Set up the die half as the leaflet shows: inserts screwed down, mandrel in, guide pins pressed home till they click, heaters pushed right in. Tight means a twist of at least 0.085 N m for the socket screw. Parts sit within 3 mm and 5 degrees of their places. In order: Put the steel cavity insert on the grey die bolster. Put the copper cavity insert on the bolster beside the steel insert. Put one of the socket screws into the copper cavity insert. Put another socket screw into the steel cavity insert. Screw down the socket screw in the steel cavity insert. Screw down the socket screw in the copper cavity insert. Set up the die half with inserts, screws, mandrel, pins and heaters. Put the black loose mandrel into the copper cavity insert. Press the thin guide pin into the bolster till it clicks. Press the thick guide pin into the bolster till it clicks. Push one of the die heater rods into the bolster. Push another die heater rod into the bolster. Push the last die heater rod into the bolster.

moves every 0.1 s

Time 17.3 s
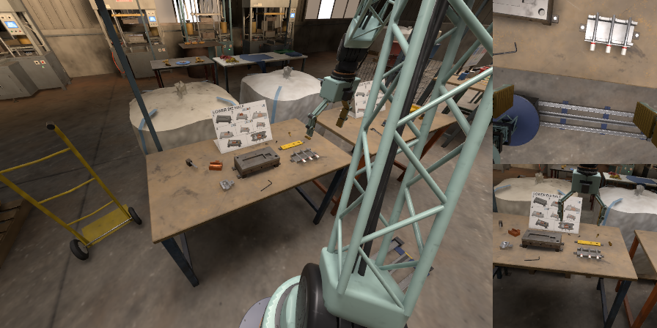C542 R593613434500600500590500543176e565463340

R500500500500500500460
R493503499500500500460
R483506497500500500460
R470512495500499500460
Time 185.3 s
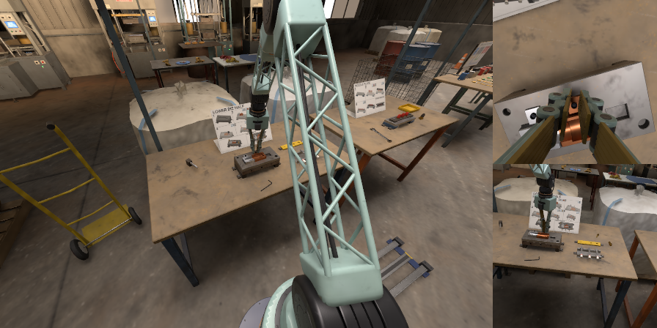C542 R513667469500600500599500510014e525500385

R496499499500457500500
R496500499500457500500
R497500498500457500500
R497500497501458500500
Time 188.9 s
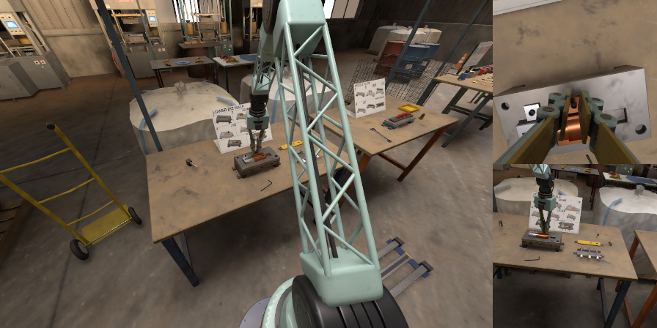C542 R513667469500600500598500519014e525500385

R496499499500457500500
R497499498500457500500
R497500498500457500500
R497500497500459500500
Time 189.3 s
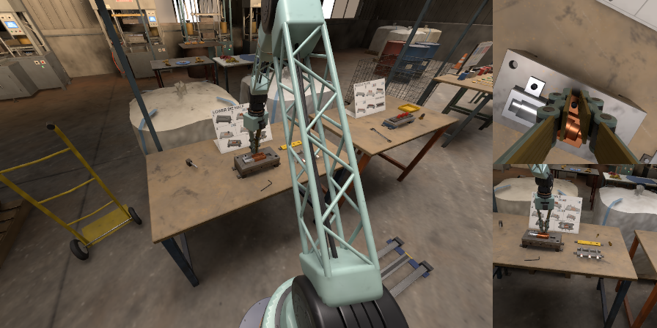C542 R511667468500600500568500573014e523499385

R498500498500473500500
hold
R500501500500499500500
hold
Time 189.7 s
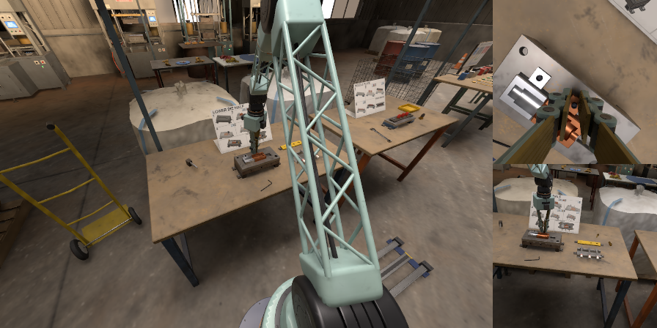C542 R511667468500600500555500584014e523499385

R500500500500500500486
hold
R500500500500503500500
R501500501500517500500
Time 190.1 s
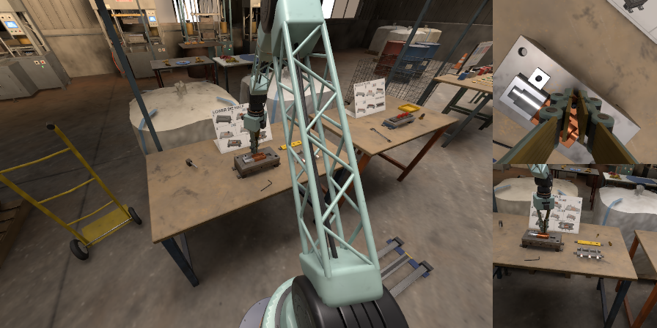C542 R511667468500600500558500582008e523499385

R502500502500532500500
R503500502500541500500
R504500502500543500500
R504500501500543500500
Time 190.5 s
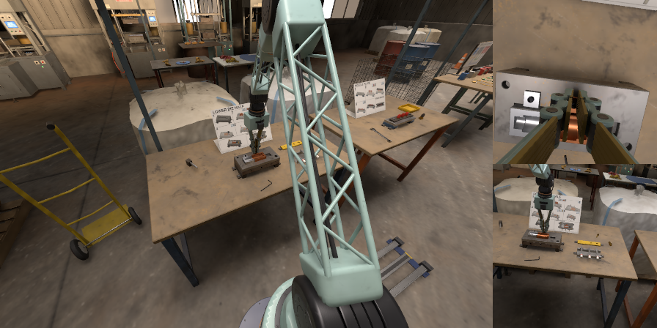C542 R512667469500600500593500536007e524500385

R504500500500542500500
R504500500500539500510
R502500500500524499506
R500500500500505499500
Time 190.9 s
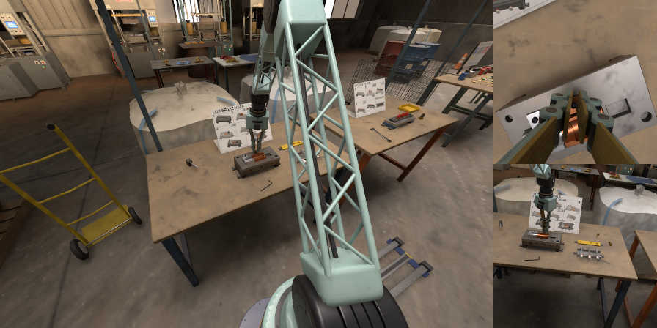C542 R513667469500600500600500491013e525499385

R498500499500482499500
R497501499500465500500
R496500499500458500500
R496500499500457500500
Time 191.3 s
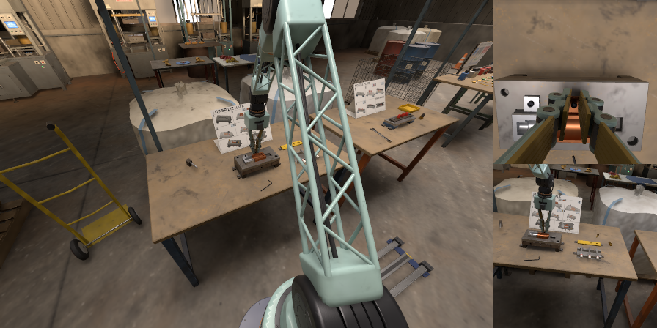C542 R512667468500600500592500539014e524499385

R496500498500457500500
R497500498500457500500
R498500498500463500486
R499500499500479500500
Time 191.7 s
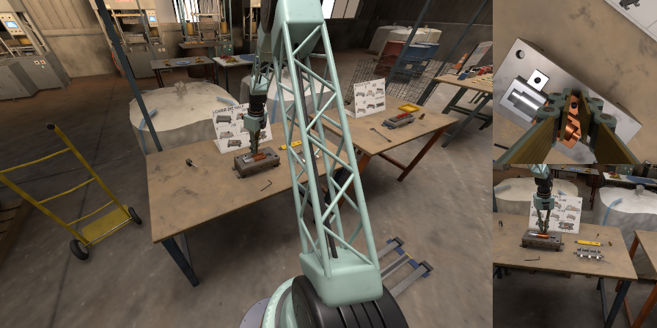C542 R511667468500600500556500583010e523499385

R500500500500499500500
R501500501500521500500
R502500502500536500500
R503500502500542500500
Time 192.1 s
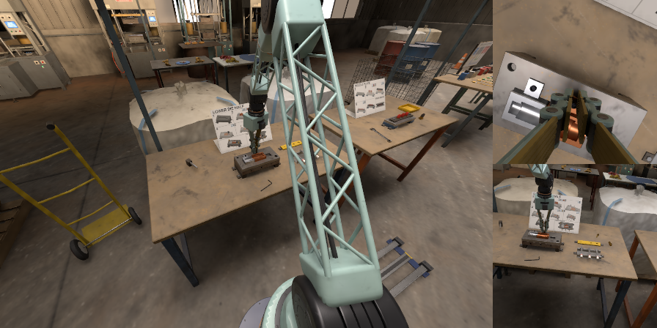C542 R512667468500600500580500560007e523499385

R504500502500543500500
R504500501500543500500
R504500500500543500500
R503500500500535499510
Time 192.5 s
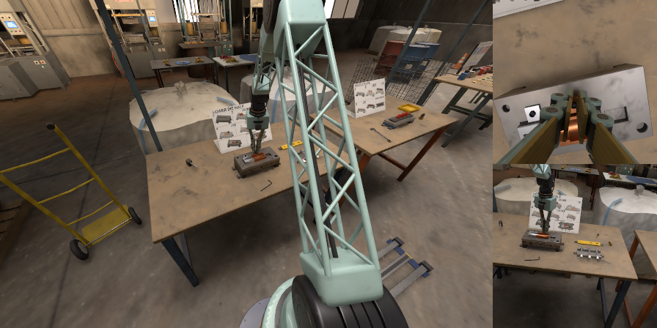C542 R513667469499600500600501501007e525500385

R502500500500519499506
R500500500500498499500
R498500499500476500500
R496501499500462500500
